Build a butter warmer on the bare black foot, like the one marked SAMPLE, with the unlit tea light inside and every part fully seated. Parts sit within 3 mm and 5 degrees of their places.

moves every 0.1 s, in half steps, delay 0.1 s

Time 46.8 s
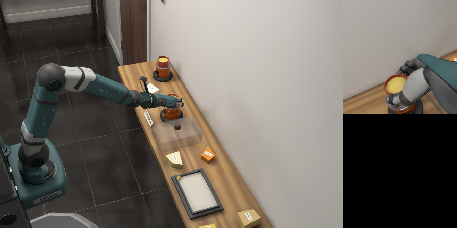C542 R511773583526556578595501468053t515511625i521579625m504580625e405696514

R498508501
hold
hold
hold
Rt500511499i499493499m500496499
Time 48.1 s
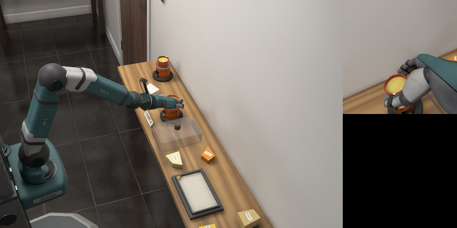C542 R510774583526556578595501468071t515504625i521589625m504589625e406696515

R495486487500502500500t500501500
R487472475t500494500i500507500m500507500
R469456462500504500500t500484498i500514499m500517500
R453452458
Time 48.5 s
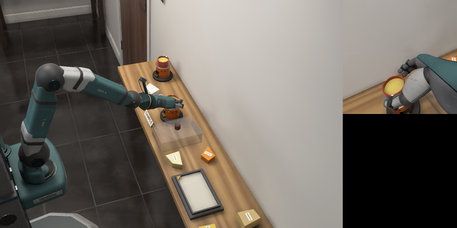C542 R509771581527556578594501467073t515503625i521591626m504591625e403695513

R436452457
R424458461i500504499
R421462465
R427466469
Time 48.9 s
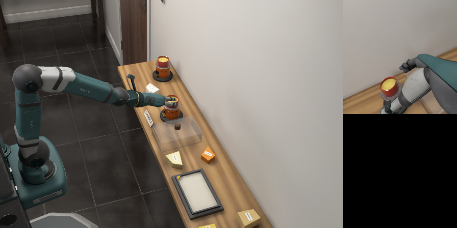C542 R497762572528556578594501465096t515488623i521603624m504606625e386691504

R445474477i500501500
R463482486
R478490493
R489494498
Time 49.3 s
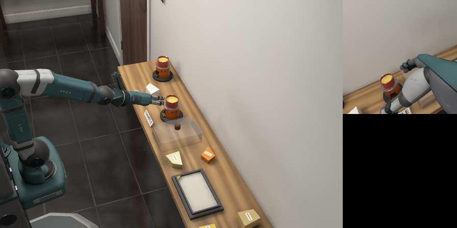C542 R485756566528556578594501466096t515488623i522606624m504606625e372691496

hold
R498500501
R498500501500500500500
hold
